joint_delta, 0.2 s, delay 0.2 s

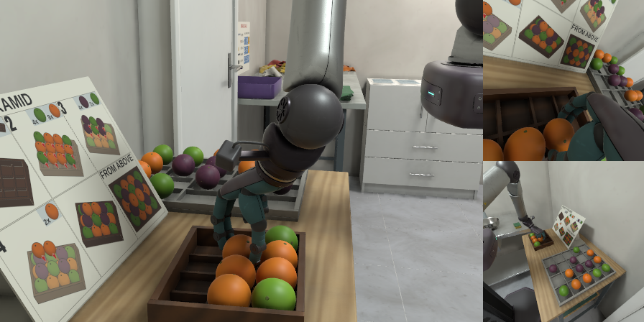R joints -30 64 27 99 97 -61 -26, 429 274 891, 0 0 -100, 75 -66 0, 48, tips 15 15 124, 24 78 125, 6 78 125, -10 43 56, -22 42 51. Torso joints 830. Base. Camera 306 929 1205, 18 -95 -27, -98 -19 1

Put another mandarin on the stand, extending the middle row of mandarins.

R498507497497495503506512t500493500i500506500m500506500r500499502l500499502 B500500500
